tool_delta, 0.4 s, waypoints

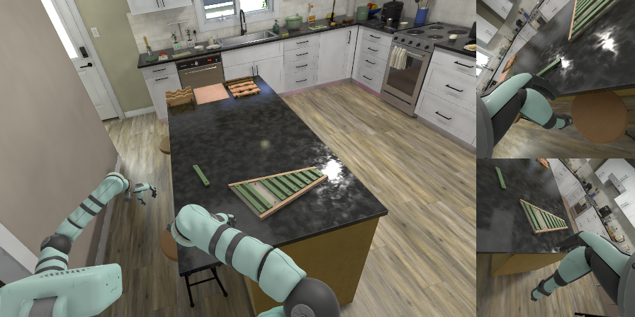R -125 635 461, -1 100 0, 50 0 87, 81, tips 13 -10 103, 18 89 104, 3 90 105. L -517 835 840, 0 100 1, -62 0 -79, 42, tips 13 -12 104, 18 -67 105, 4 -67 105. Base. Camera 976, -7 61 79, 99 12 0

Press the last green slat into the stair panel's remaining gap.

R508499499500500500500 L493502502500501500501t500500500i500500500m500500500 B523570531
